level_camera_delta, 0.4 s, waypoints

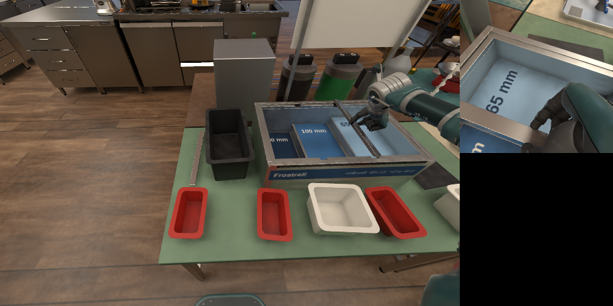R 489 450 547, -23 88 41, 97 24 2, 10, tips 15 28 124, 15 62 126, 7 45 62, -10 43 56, -22 42 51. Base. Head -2 49. Camera 643, 0 75 66, 100 0 0

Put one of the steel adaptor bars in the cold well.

R504508500500500500490t501513497i502486495m500500500r500500500l501499500 B500500500
